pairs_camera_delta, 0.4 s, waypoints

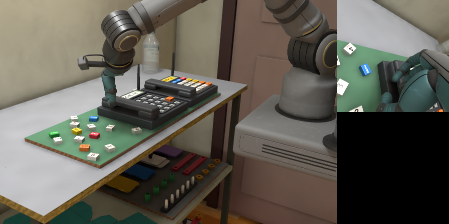R -138 -20 932, -2 93 36, -27 -35 90, 12, tips 14 22 91, 14 57 91, 5 36 62. Base. Camera 1094, 4 -93 -36

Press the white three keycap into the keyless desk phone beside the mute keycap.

position x=-39 y=+42 z=-17 rotation rx=+0.5 ry=-12.4 rz=-4.3 grip=+1 thumb thumb_x=+0 thumb_y=+0 thumb_z=-1 index index_x=+0 index_y=+0 index_z=+0 middle middle_x=+0 middle_y=+0 middle_z=+0 | base forward=+0 left=+0 turn_left=+0.0
